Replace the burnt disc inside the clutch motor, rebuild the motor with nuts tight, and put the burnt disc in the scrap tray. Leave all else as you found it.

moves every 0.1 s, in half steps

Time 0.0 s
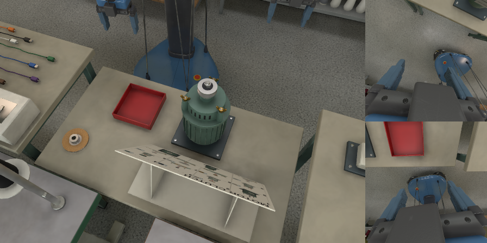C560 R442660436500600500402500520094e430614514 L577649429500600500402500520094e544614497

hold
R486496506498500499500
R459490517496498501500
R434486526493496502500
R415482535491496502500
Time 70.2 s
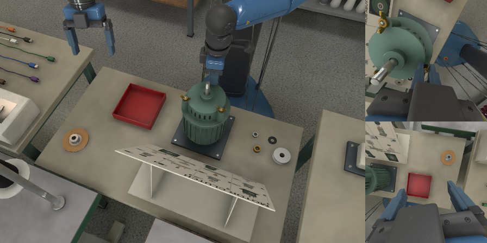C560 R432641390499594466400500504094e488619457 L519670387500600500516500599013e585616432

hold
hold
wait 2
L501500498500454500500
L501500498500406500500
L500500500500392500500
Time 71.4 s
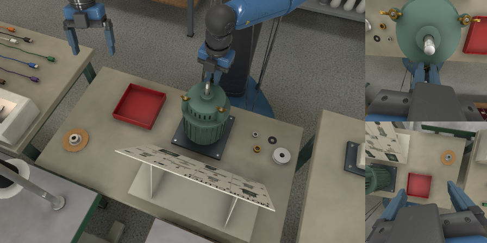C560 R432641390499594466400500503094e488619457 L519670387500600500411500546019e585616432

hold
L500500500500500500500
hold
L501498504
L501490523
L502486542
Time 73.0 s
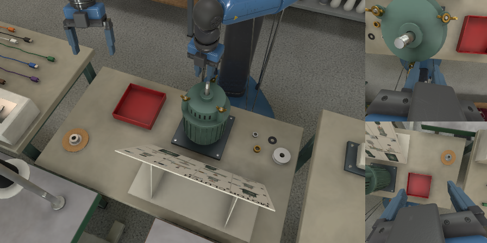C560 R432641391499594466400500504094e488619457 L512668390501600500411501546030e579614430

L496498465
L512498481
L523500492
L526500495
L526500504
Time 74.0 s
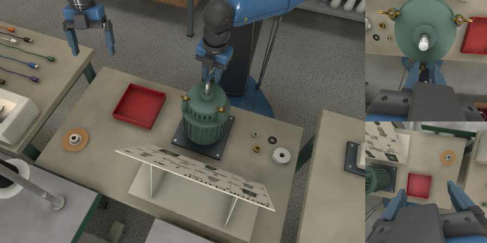C560 R432642390499594466400500503094e488619457 L518668389500600500411500546030e585616432

L504500535
L487500521
L478500510
L474500505
L474498496
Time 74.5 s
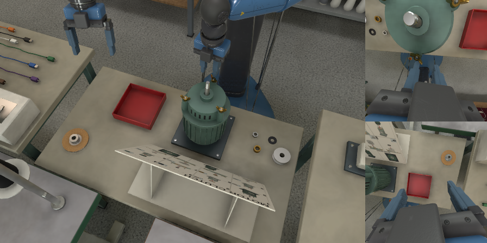C560 R432641390499594466400500503094e488619457 L516668394500600500411501546030e585616434

L478498489
L485498481
L489498474
L484498462
L482498455
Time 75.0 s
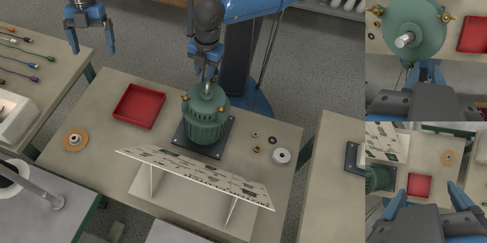C560 R432641391499594466400500504094e488619457 L511668389500600500411500546030e579614430

L496500465
L514500481
L523500492
L526498495
L524498503
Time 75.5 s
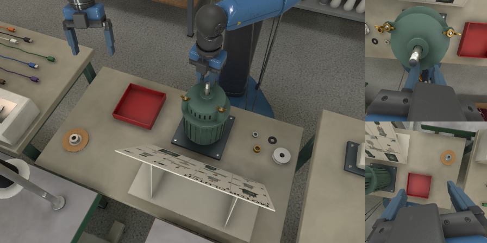C560 R431641390499594466400500504094e488619457 L513668384500600500411500546029e580614428

L522500511
L516502517
L513502527
L516500538
L516498544
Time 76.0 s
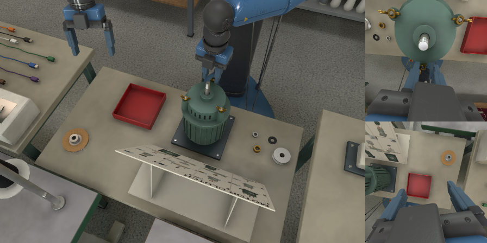C560 R432642390499594466400500503094e488619457 L518668388500600500411500546030e585616432

L504498535
L487500521
L478500510
L474500505
L474500496
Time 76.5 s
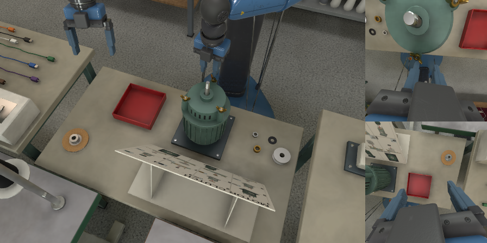C560 R432641390499594466400500503094e488619457 L516668395500600500411500546030e585616434

L479498487
L485498481
L489498474
L484498462
L484498456
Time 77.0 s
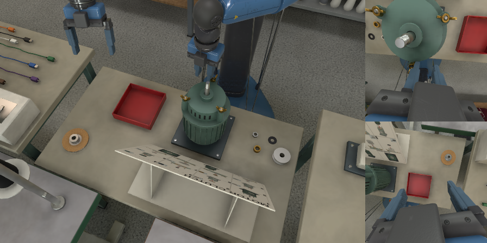C560 R432641391499594466400500504094e488619457 L512668390500600500411500546030e579614430

L498500466
L512500481
L523500492
L526498495
L524498503
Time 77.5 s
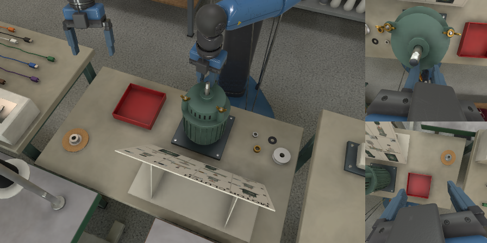C560 R431641390499594466400500504094e488619457 L513667384500600500411500546030e580614428

L522500511
L516500517
L510500524
L504500516
hold
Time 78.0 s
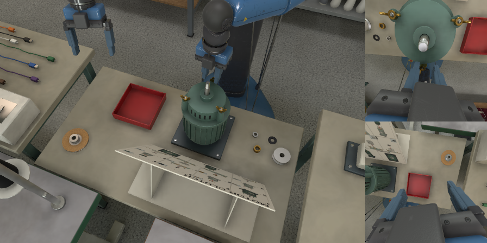C560 R432641390499594466400500503094e488619457 L517667387500600500411500546030e584616431

hold
hold
hold
L507502498
L514504496
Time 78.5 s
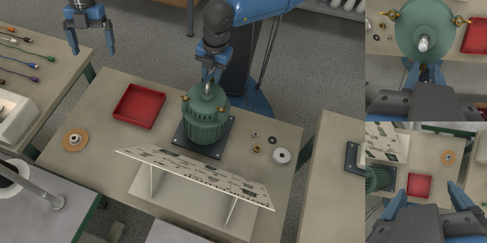C560 R432641390499594466400500503094e488619457 L518668387500600500411500546030e584616431

L511506497
L504510499
L500508500
hold
hold
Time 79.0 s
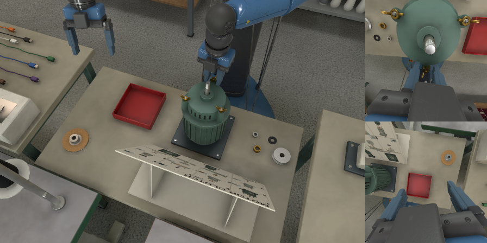C560 R432641390499594466400500504094e488619457 L519669387500600500411500546030e585616431

L500500500500500500470
hold
hold
hold
hold
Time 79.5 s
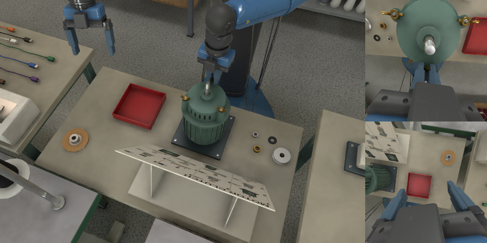C560 R432641390499594466400500503094e488619457 L519669387500600500411500546012e585616431

hold
L500500500500492500500
L500500500500454500500
L500498500500420500500
L500496500500440500500
